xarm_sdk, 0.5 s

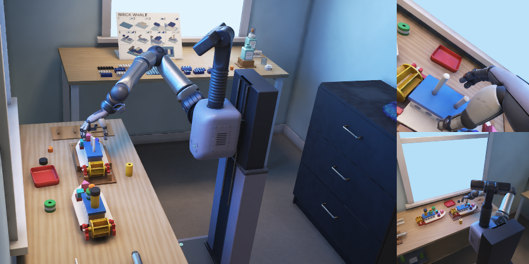R 495 -109 126, 3 28 -96, 100 -9 1, 67, tips 12 -1 105, 20 79 106, 6 79 105, -8 34 55. Base. Camera 757 1561 1063, -34 -82 -46, -94 33 11
arm.set_servo_cartesian([495.5, -109.4, 125.7, 179.6, -16.3, 85.0])
arm.set_gripper_position(710)
arm.move_thumb(12.4, -0.8, 104.5)
arm.move_index(20.3, 79.3, 105.6)
arm.move_middle(5.6, 79.0, 105.5)
arm.move_ring(-8.3, 34.1, 55.1)
base.move(0.0, 0.0, 0.0)

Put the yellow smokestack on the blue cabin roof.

arm.set_servo_cartesian([449.5, -78.8, 213.3, 179.9, -18.7, 63.0])
arm.set_gripper_position(475)
arm.move_thumb(12.5, 8.6, 104.6)
arm.move_index(19.3, 69.2, 105.7)
arm.move_middle(5.6, 67.3, 105.5)
arm.move_ring(-8.2, 33.9, 54.5)
base.move(0.1, 0.2, 0.0)
